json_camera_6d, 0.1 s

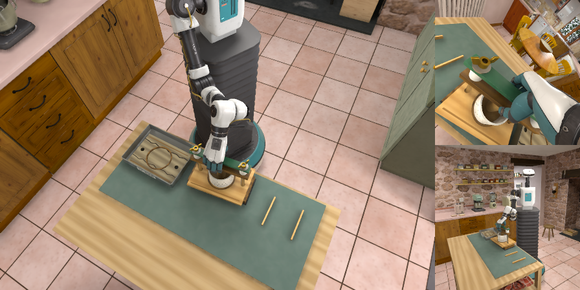R 12 75 1128, 6 53 85, -29 82 -49, 34, tips 14 21 124, 21 70 125, 4 69 126, -12 67 122, -28 65 109. Base. Camera 1167, -5 -52 -85
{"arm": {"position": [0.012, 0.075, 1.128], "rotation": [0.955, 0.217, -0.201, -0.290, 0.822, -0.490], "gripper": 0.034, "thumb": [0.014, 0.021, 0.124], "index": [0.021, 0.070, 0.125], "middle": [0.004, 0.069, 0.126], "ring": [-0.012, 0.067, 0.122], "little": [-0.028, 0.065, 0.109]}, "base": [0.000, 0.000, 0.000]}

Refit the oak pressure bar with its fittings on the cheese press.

{"arm": {"position": [0.012, 0.077, 1.131], "rotation": [0.955, 0.217, -0.201, -0.290, 0.822, -0.490], "gripper": 0.019, "thumb": [0.017, 0.065, 0.105], "index": [0.020, 0.044, 0.116], "middle": [0.004, 0.054, 0.121], "ring": [-0.011, 0.058, 0.119], "little": [-0.028, 0.065, 0.109]}, "base": [0.000, 0.000, 0.000]}
